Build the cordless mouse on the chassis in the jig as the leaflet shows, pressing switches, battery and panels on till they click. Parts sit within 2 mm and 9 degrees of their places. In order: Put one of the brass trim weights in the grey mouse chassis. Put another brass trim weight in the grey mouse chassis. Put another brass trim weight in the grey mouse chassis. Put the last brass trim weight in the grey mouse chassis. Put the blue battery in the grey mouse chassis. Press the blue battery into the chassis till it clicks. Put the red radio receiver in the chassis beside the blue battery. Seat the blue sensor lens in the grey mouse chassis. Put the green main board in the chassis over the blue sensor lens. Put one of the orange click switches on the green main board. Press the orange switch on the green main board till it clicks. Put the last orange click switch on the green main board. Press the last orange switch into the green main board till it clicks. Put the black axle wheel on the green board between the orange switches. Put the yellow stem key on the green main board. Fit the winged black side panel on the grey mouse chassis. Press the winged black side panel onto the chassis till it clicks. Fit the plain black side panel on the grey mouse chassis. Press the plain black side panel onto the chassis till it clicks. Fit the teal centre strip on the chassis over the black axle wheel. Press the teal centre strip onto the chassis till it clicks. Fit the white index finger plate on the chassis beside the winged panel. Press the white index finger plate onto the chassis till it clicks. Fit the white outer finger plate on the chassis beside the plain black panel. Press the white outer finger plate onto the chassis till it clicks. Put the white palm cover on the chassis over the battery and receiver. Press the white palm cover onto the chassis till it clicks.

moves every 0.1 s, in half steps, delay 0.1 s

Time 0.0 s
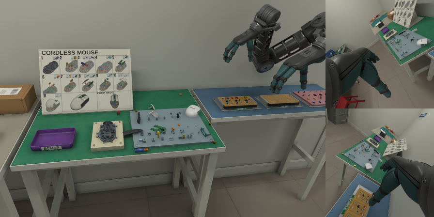C530 R594582519501600500402501480096t515488623i521606624m504606625r487607622e647601575 L607574429500600500598500519096t515512623i521394624m504394625r487393622e683561367

hold
R500502487499498504500
R500504468497494510500
R500510441495490515500
R500514416493484521500
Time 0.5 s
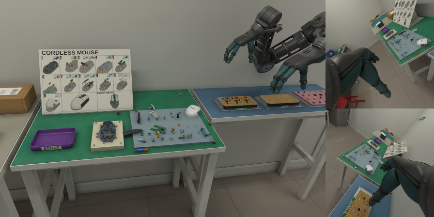C530 R593583515497600499403497478096t515488623i521606624m504606625r487607622e648601575 L607574429500600500598500519096t515512623i521394624m504394625r487393622e683561367

R498516401491482527500
R497516398491482529500
R499516399489482528500
R499518399489480528500
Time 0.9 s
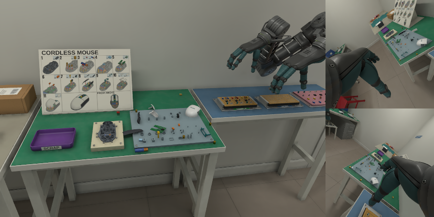C530 R592586495480598492408478467096t515488623i521606624m504606625r487607622e649604570 L607574429500600500598500519096t515512623i521394624m504394625r487393622e683561367

R499516411492482525500
R499512432494488519500
R498506461496492511500
R499502483
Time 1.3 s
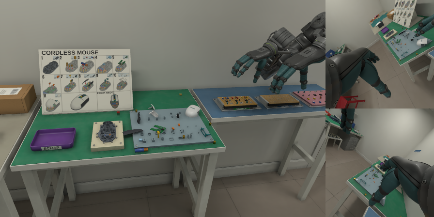C530 R592588478466593484417463459096t515488623i521606624m504606625r487607622e651607565 L607574429500600500598500519096t515512623i521394624m504394625r487393622e683561367

hold
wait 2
R499496502 L500496500
R499484502e499482504 L500482500e500482500
R500466500e499464504 L500464500e500466500
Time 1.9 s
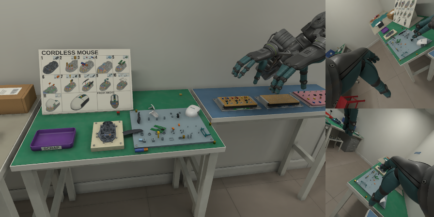C530 R592589477466592484418462458096t515488623i521606624m504606625r487607622e652607564 L607574429500600500598500519096t515512623i521394624m504394625r487393622e683561367

R500448500e497452501 L500450500e500452500
R500444500e497452497 L500446500e497452501
R500448500e499454497 L500448500e497452501
R500452500e500454500 L500452500e500454500
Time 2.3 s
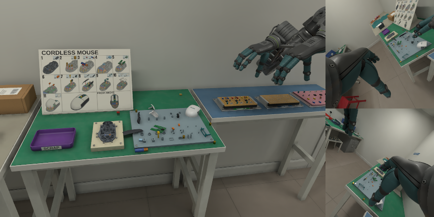C530 R592579477466592484418462458096t515488623i521606624m504606625r487607622e651599564 L607565429500600500598500519096t515512623i521394624m504394625r487393622e683552367

R500456500e499454502 L500456500e500454500
R500458500e501456503 L500460500e500456500
R500470500e506460506 L500470500e504460499
R500486500 L500486500
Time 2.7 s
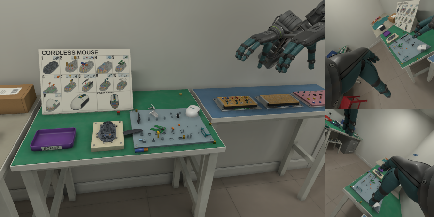C530 R592571477466592484418462458096t515488623i521606624m504606625r487607622e651590564 L607557429500600500598500519096t515512623i521394624m504394625r487393622e683543367

hold
hold
L500496500
hold
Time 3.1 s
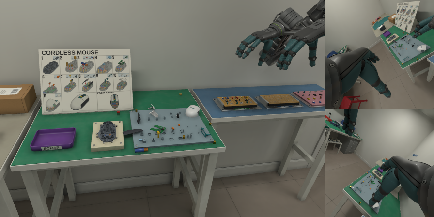C530 R592568477466592484418462458096t515488623i521606624m504606625r487607622e652587565 L607554429500600500598500519096t515512623i521394624m504394625r487393622e683540367

R500498500
Lm500501500
Li498500500m500515500r500508501
Li496500500m500547485r500538496
Li495500500m501556465r502563471
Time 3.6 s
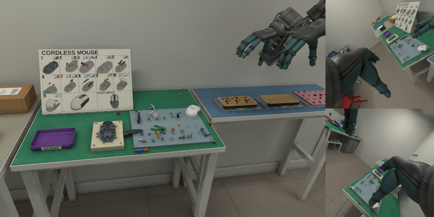C530 R592568477466592484418462458096t515488623i521606624m504606625r487607622e651587565 L607554429500600500598500519096t515512623i521394624m504397625r488394622e683540367

Lm502544453r502555450
Li498500500m502519463r503530453
Lr501506471
Lm501501493
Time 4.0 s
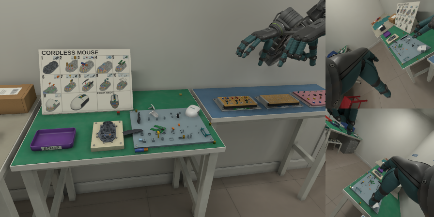C530 R592568477466592484418462458096t515488623i521606624m504606625r487607622e651587565 L607554429500600500598500519072t515512623i516396624m506455581r490460578e683540367

Lr500499495
R500494500 L491506510500502500500t500489501i499511501
R500486500 L475520526500506500500
R500476500 L458536545499512502500t500487501i500513501
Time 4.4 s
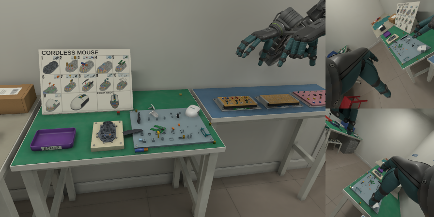C530 R592568477466593484417462458096t515488623i521606624m504606625r487607622e651587565 L607554429500600500598500519069t515510624i515397625m507456574r490459567e683540368

R497468501 L447548559501518503500t500488500i500513500
R500464500 L443556566501522504500t500487500i500513500
R500462500 L441562565501522504500t500487500i500512500
R501464498 L442564563501520504500t500488500i500512500
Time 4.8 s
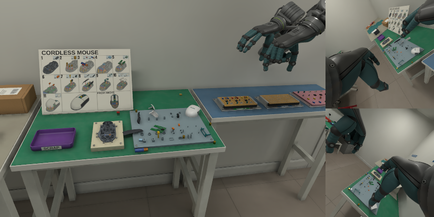C530 R591562477466592484418462458096t515488623i521606624m504606625r487607622e648585563 L597563440499600500600501508043t515494624i515415625m507456574r490459566e675545375

R500464500 L442566561501518503500t500489500i500512500
R500464500 L445570560501518503500t500491500i500512500e471522543
R500462500 L447574559501516504500t500491500i500507500
R500464500 L449574555501516504500t500491500i500505500
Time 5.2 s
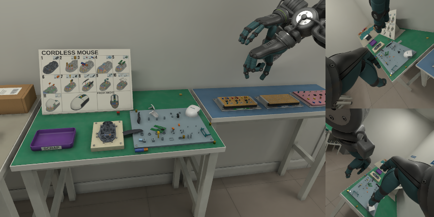C530 R592555477466592484418462458096t515488623i521606624m504606625r487607622e645581559 L585577453497600501600503494022t515480624i515429625m507456574r490459566e669550384

R500464500 L451578554501516504500t500497499i500505499
R500464500 L452582550501516504500t501482495i503522494m500500498r500500498
R500464500 L456586547501516504500t500496499i500505499m499500500r500500499
R500464500498500499500e479476493 L459590542501514503500t502481494i503516494m500500498r500500498
